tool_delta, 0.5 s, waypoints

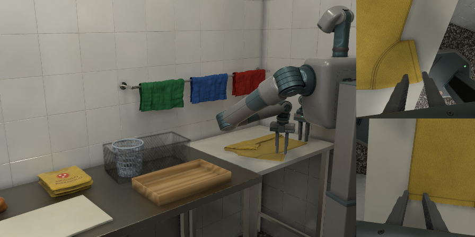R 787 678 2149, 0 100 0, -59 0 81, 34. L 565 659 1866, 0 100 1, 90 0 -43, 34. Base. Camera 710, -1 24 97, 100 2 0

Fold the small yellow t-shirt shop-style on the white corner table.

R500492517500500500500 L500500536500500498500 B500500500
